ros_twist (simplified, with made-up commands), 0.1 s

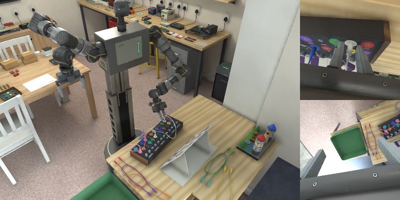R 372 -512 1387, 0 0 -100, 0 100 0, 110. L 416 95 876, 57 0 -82, -3 100 -2, 25. Base. Camera 1447 -766 2115, -64 46 -62, 59 81 -2

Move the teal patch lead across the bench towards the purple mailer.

right_twist: {linear: {x: 0.000, y: 0.000, z: 0.000}, angular: {x: 0.00, y: 0.00, z: 0.00}}
right_gripper: {position: 0.110}
left_twist: {linear: {x: -0.040, y: -0.003, z: 0.060}, angular: {x: 0.00, y: 0.00, z: 0.00}}
left_gripper: {position: 0.025}
cmd_vel: {linear: {x: 0.000, y: 0.000}, angular: {z: 0.00}}
